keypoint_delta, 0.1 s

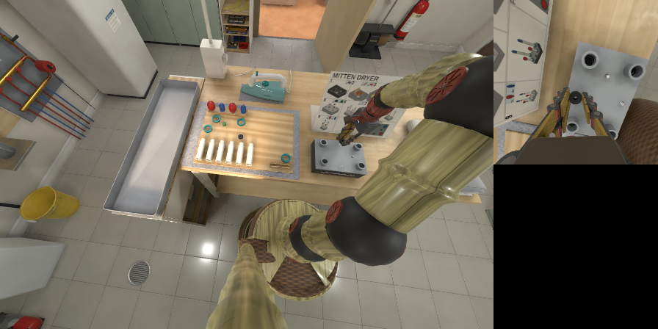R 471 690 416, 0 100 0, 15 0 -99, 26. Base. Camera 795, 0 92 38, 100 0 0

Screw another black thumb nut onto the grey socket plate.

R500499500500500475500500525
